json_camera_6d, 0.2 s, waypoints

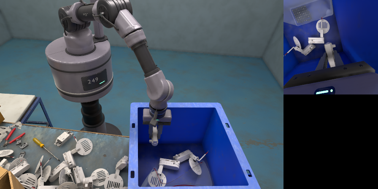R 57 180 865, -3 75 66, -100 -4 0, 25. Camera 860, 2 -76 -65
{"arm": {"position": [0.057, 0.180, 0.865], "rotation": [-0.024, 0.659, -0.752, -0.999, -0.038, -0.002], "gripper": 0.025}}

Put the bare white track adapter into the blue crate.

{"arm": {"position": [0.057, 0.221, 0.901], "rotation": [-0.023, 0.652, -0.758, -1.000, -0.031, 0.004], "gripper": 0.000}}
